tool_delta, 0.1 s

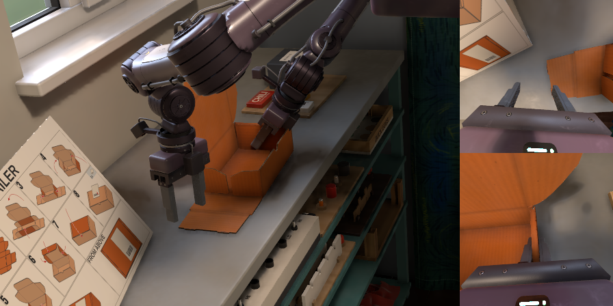R -37 751 1590, -57 79 23, 37 0 93, 9. L -178 700 1238, -3 100 -7, 63 7 78, 67. Base. Camera 774, -6 44 90, 99 14 0

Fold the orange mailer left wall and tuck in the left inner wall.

R494498509501501500497 L491485524504498483500
